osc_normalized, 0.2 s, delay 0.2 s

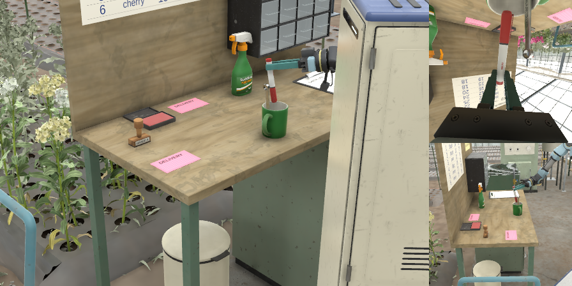R 464 -612 1066, 95 -23 -19, 25 97 6, 15. Camera 571 1226 1695, 3 -90 -43, -100 -3 0

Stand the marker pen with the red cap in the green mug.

[-0.010, -0.007, -0.208, 0.010, -0.012, -0.003, 1.00]
